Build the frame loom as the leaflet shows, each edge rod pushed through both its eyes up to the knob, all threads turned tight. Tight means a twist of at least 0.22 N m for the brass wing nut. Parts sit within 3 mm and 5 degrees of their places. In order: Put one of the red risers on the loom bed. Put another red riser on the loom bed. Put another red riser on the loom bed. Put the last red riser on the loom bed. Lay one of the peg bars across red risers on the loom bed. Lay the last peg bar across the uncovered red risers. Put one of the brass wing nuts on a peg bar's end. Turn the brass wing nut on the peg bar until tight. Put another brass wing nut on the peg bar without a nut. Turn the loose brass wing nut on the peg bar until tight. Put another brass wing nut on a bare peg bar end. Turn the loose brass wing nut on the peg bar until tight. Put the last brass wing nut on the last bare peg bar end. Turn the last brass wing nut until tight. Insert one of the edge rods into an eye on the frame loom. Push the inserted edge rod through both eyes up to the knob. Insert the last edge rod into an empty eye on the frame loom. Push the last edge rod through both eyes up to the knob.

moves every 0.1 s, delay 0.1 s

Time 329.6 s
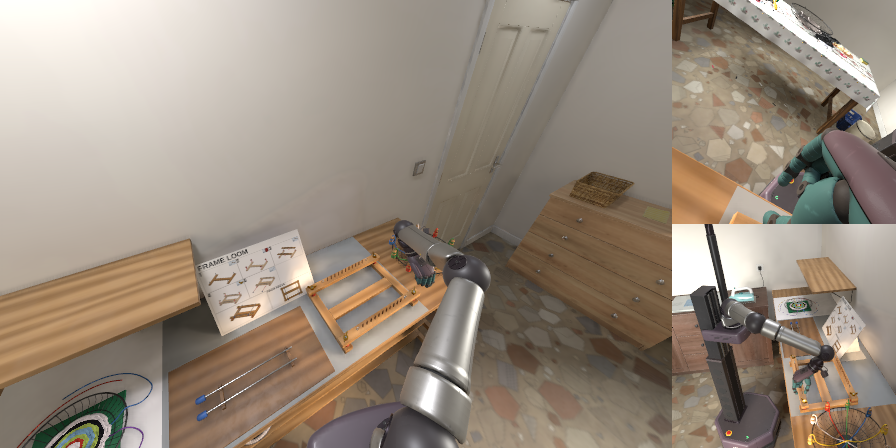C538 R590687394517599500551491415015t515526625i515568625m507544574r490540566l479539560e576607335

R531491504500487469500
R532486508501484465500
R532480512501481463500
R529474517502477460500
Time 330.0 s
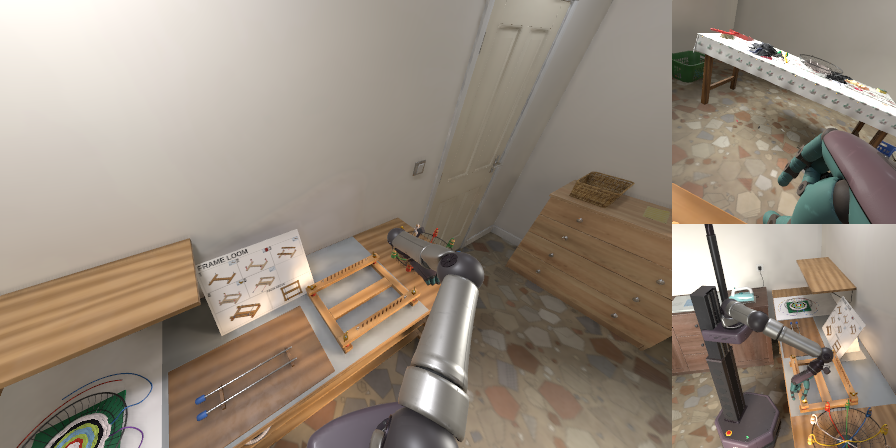C538 R602684396549587505557472423015t515526625i515568625m507544574r490540566l479539560e571606337

R524469523502473459500e483497508
R516465528502469458500e481496508
R507463533502465459500
R496462537501462460500
